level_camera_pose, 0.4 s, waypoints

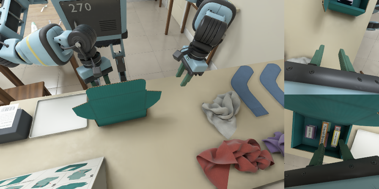R -145 463 363, 15 97 -19, -77 -1 -64, 40. L 170 434 403, -17 99 -2, -23 -2 97, 40. Base. Camera 627, 2 80 60, 100 -2 0
R464616341515597481423499436040 L543609351483599498477498597040 B500500500

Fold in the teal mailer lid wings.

R451604335519598494471499404040 L539606347
